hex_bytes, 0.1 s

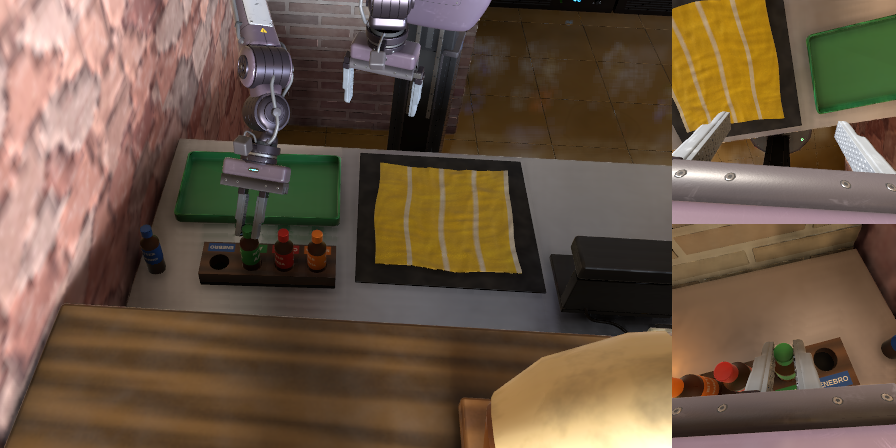R -131 865 743, -14 71 -69, -98 1 21, 18. L 100 733 946, 0 100 0, -95 0 31, 110. Base. Camera 991, 2 75 66, 100 -3 0

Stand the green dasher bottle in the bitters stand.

7EC800817800800800FFF800800800800800800000800800800
